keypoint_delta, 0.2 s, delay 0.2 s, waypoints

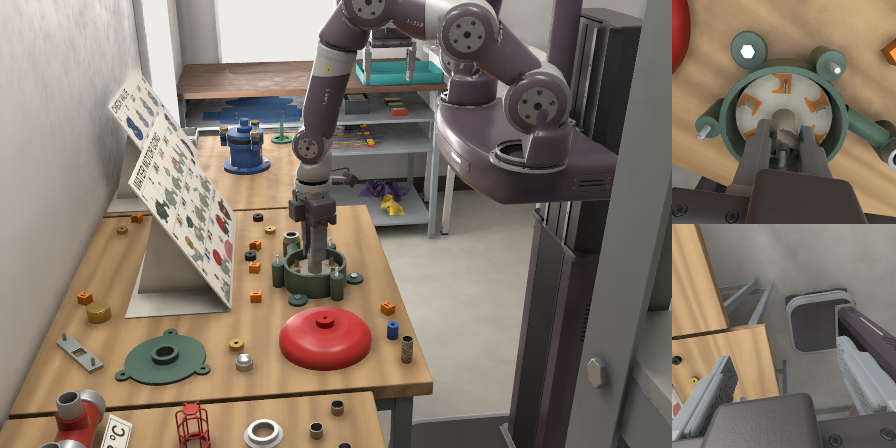R 126 382 1636, 0 100 1, 99 0 14, 94. L -46 616 1168, -1 100 -1, -47 0 88, 26. Base. Camera 1545, 0 43 90, 100 1 0

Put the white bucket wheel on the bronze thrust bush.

R500500500 L500500500495500511507500490 B500500500
